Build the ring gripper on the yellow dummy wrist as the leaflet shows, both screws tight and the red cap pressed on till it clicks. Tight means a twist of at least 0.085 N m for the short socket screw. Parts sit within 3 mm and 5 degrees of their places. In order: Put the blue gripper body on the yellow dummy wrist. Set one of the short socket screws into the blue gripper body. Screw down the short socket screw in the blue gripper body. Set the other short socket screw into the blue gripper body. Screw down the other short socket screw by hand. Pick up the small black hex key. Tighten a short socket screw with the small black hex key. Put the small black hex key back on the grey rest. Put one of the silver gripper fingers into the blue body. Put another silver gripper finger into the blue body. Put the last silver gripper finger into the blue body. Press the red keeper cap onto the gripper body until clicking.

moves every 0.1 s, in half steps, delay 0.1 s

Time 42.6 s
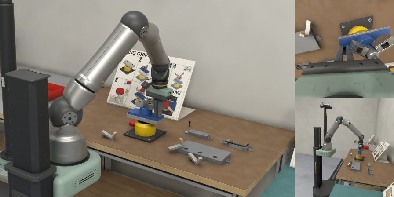C519 R520684732500600500435500576009e491574664

R501502498500610500500
R501502498500610500500
R501502498500608500500
R501502498500608500500e479496516
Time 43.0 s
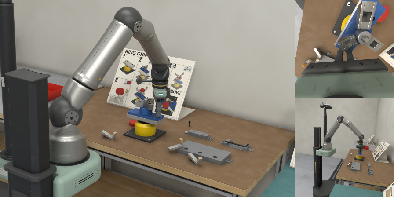C519 R520684732500600500502500600009e486572668

R503502500500602500500
R503500500500570500500
R503500500500526500510
R503500500500466500506
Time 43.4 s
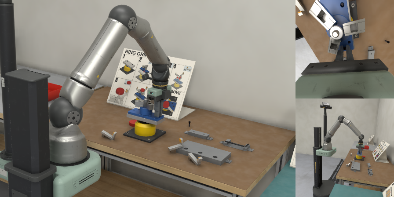C519 R520684732500600500566500575009e482571671

R502500501500416500500
R499500502500394500500
R500500500500390500500e529508477
R500500500500392500500
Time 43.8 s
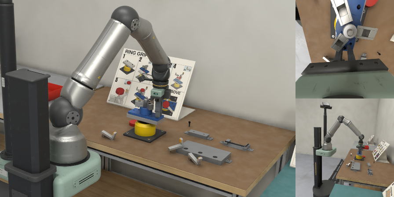C519 R521684732500600500512500599015e487572667

R500500500500392500500
R499500502500392500500
R500500500500398500500e532512477
R501500498500430500500
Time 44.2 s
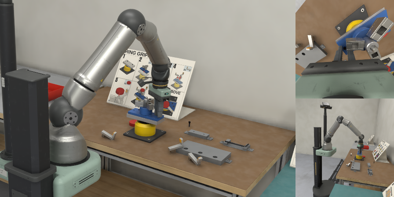C519 R520684732500600500435500576015e493575663

R501500498500468500500
R497502500500488500500
hold
R500500500
